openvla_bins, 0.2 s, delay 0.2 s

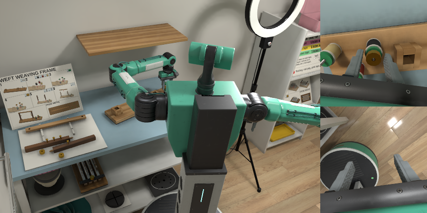R 520 134 1832, -5 81 58, 99 10 -4, 76. L 43 -128 1998, -5 81 58, -92 19 -34, 40. Base. Camera 1151, 5 -81 -58

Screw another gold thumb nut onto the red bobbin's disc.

128 128 128 128 128 128 176 117 126 111 129 116 120 92 128 128 128
